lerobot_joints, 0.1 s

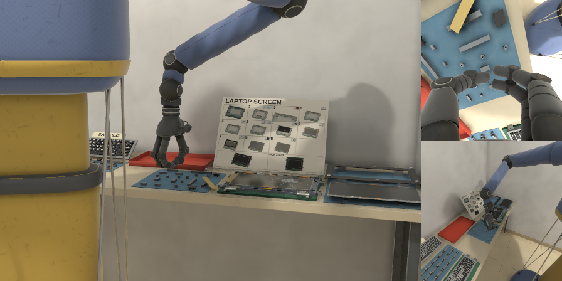R joints 74 56 -111 115 -61 -22 13, 556 -337 49, 0 1 -100, -66 75 1, 2, tips 0 -14 159, 15 11 160, -15 11 160. Torso joints 916. Base. Camera -1107 -269 442, 98 -12 -18, -12 -99 0
{"j1.pos": 74.1, "j2.pos": 56.4, "j3.pos": -110.7, "j4.pos": 114.7, "j5.pos": -61.5, "j6.pos": -21.6, "j7.pos": 13.0, "grip.pos": 2, "thumb_x.pos": 0.0, "thumb_y.pos": -14.0, "thumb_z.pos": 158.8, "index_x.pos": 15.2, "index_y.pos": 11.2, "index_z.pos": 160.0, "middle_x.pos": -15.2, "middle_y.pos": 10.5, "middle_z.pos": 160.1, "t1.pos": 915.7, "forward.pos": 0.0, "left.pos": 0.0, "turn_left.pos": 0.0}

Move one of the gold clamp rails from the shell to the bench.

{"j1.pos": 73.3, "j2.pos": 59.3, "j3.pos": -110.2, "j4.pos": 115.3, "j5.pos": -61.0, "j6.pos": -21.9, "j7.pos": 17.4, "grip.pos": 16, "thumb_x.pos": 0.0, "thumb_y.pos": -24.2, "thumb_z.pos": 159.0, "index_x.pos": 15.2, "index_y.pos": 22.4, "index_z.pos": 159.8, "middle_x.pos": -15.2, "middle_y.pos": 21.9, "middle_z.pos": 159.8, "t1.pos": 915.7, "forward.pos": 0.0, "left.pos": 0.0, "turn_left.pos": 0.0}
